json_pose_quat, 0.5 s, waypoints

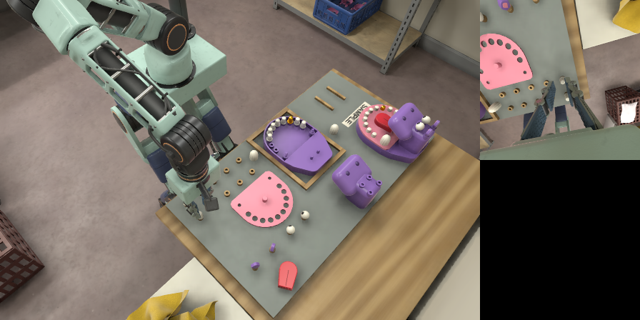R 420 -227 78, -1 1 -100, -1 -100 -1, 26. Base. Camera 741 -418 865, -38 38 -85, 70 71 0
{"arm": {"position": [0.420, -0.227, 0.078], "rotation": [0.004, -1.000, 0.003, 0.003], "gripper": 0.026}, "base": [0.000, 0.000, 0.000]}

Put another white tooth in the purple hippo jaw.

{"arm": {"position": [0.421, -0.234, 0.073], "rotation": [-0.001, -1.000, 0.001, 0.001]}}
